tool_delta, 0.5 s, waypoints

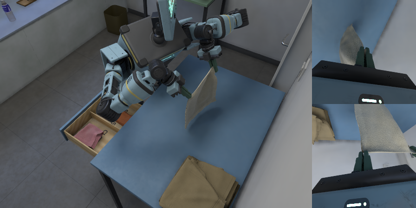R 129 857 752, 68 72 -8, 12 0 99, 3. L 286 881 947, 36 87 -35, 75 -49 -45, 3. Base. Camera 1962, -2 77 63, 100 3 0

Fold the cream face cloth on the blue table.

R505483553505510504499 L504509554513502499499 B500500500
